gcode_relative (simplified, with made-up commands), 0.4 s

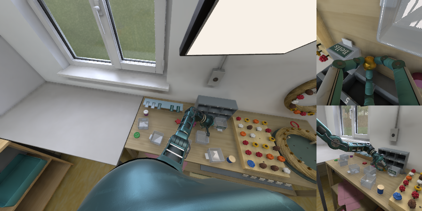R 362 -523 26, 6 -58 -81, 82 49 -29, 29, tips 0 -22 152, 20 11 152, -20 12 152. Base. Camera 101 -25 765, 59 -21 -78, -33 -94 0

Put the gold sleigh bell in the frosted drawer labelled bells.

G91 G1 X-5.3 Y9.2 Z28.5 A2.9 B0.5 C2.0 S14.3
